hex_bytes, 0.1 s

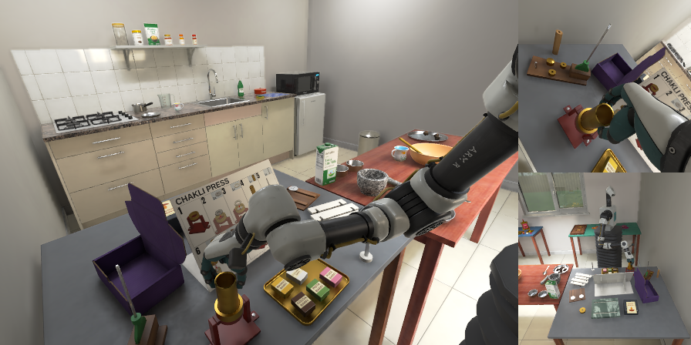R -90 432 391, -1 100 -1, -92 0 39, 37, tips 7 21 123, 25 73 125, 7 73 125, -9 40 61, -21 40 55. Base. Camera 594, -2 41 91, 100 5 0

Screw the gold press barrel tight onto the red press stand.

7FD8037F880B812A3DAB68008008008008008008008008008008008008008008008007FE7FD
